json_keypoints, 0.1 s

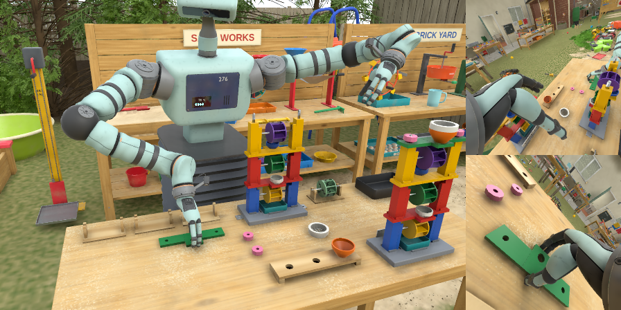R 447 -166 11, 2 1 -100, 100 -5 2, 56, tips 12 0 104, 18 70 106, 3 69 105. L 475 334 381, -27 -42 -87, -84 54 0, 81, tips 13 10 103, 18 -89 104, 3 -90 105. Base. Camera 1275 -373 594, -87 34 -37, 36 93 1
{"right": {"points": [444.3, -166.7, 131.5, 408.6, -164.1, 10.7, 484.8, -168.1, 12.2], "thumb": [12.3, 0.4, 104.0], "index": [17.6, 69.6, 105.6], "middle": [3.3, 69.1, 105.1]}, "left": {"points": [507.7, 384.1, 485.0, 433.1, 360.9, 380.9, 517.6, 306.3, 381.1], "thumb": [12.8, 10.3, 103.3], "index": [17.8, -89.0, 104.3], "middle": [3.4, -89.5, 105.2]}, "base": [0.0, 0.0, 0.000]}

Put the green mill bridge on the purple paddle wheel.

{"right": {"points": [443.5, -167.4, 128.1, 416.7, -165.4, 7.4, 476.2, -168.6, 8.9], "thumb": [12.4, 0.8, 104.2], "index": [17.6, 65.3, 104.6], "middle": [3.3, 63.5, 105.1]}, "left": {"points": [508.3, 383.9, 484.9, 433.6, 360.7, 380.9, 518.1, 306.1, 381.0]}, "base": [0.2, -0.1, 0.000]}
